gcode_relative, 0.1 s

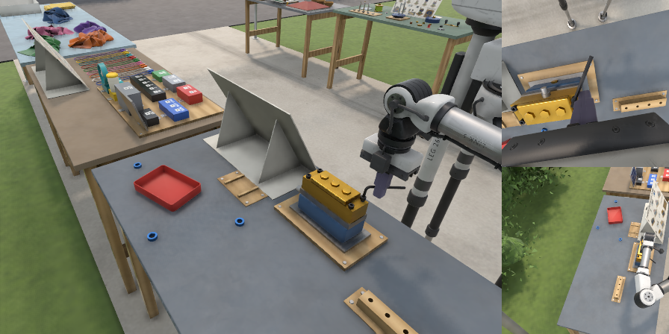R 505 -91 162, 0 0 -100, -3 100 0, 0. Base. Camera 1080 206 639, -48 -66 -58, -81 59 0

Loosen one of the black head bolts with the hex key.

G91 G1 X4.1 Y-16.8 Z0.2 A-0.1 B-0.1 C-2.1 S0.3
